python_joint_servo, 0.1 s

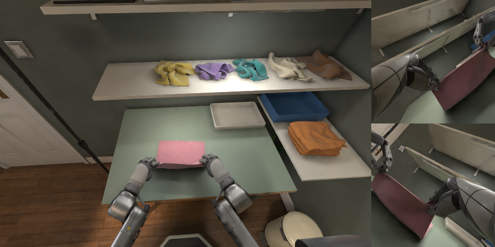R joints -18 10 -27 97 -12 10 13, 492 -113 904, 69 32 -65, 59 28 76, 0, tips 17 41 135, 25 55 136, 6 55 137, -11 51 131. L joints -18 10 -26 97 -14 10 16, 490 120 905, 68 -32 -65, -59 28 -76, 0, tips 17 -42 136, 25 -57 136, 6 -55 137, -11 -52 132. Torso joints 929. Base. Camera 129 -5 1624, 65 -4 -76, -6 -100 0
right.servo_j([-0.307, 0.171, -0.467, 1.686, -0.201, 0.167, 0.220])
right.gripper.move(0.000)
right.move_thumb(0.017, 0.041, 0.135)
right.move_index(0.025, 0.055, 0.136)
right.move_middle(0.006, 0.055, 0.137)
right.move_ring(-0.011, 0.051, 0.131)
left.servo_j([-0.312, 0.181, -0.457, 1.687, -0.240, 0.176, 0.272])
left.gripper.move(0.000)
left.move_thumb(0.017, -0.042, 0.136)
left.move_index(0.025, -0.057, 0.136)
left.move_middle(0.006, -0.055, 0.137)
left.move_ring(-0.011, -0.052, 0.132)
torso.move(0.929)
base.move(0.000, 0.000, 0.000)

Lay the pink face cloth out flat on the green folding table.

right.servo_j([-0.339, 0.157, -0.465, 1.641, -0.200, 0.239, 0.190])
right.move_thumb(0.019, 0.058, 0.130)
right.move_index(0.023, 0.045, 0.132)
right.move_middle(0.006, 0.049, 0.133)
left.servo_j([-0.345, 0.167, -0.452, 1.639, -0.233, 0.255, 0.244])
left.move_thumb(0.019, -0.059, 0.130)
left.move_index(0.023, -0.046, 0.132)
left.move_middle(0.006, -0.048, 0.134)
base.move(0.000, 0.000, 0.001)
